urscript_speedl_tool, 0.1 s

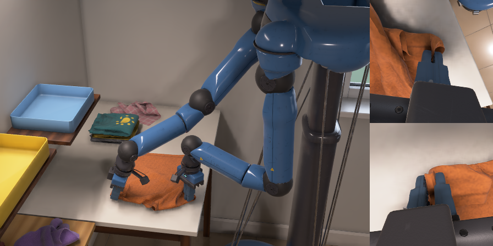R -252 1213 1517, -28 95 13, 15 -9 98, 14. L 20 1209 1500, -4 100 1, 66 3 -75, 3. Base. Camera 1232, 0 51 86, 100 0 0

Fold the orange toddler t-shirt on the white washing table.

speedl(in_tool([0.000, 0.000, 0.000, 0.04, 0.02, 0.01]), a=5) # right
rq_move(237) # right
speedl(in_tool([0.000, 0.000, 0.000, 0.00, 0.00, 0.00]), a=5) # left
rq_move(240) # left
set_base([0.000, 0.000, 0.00])
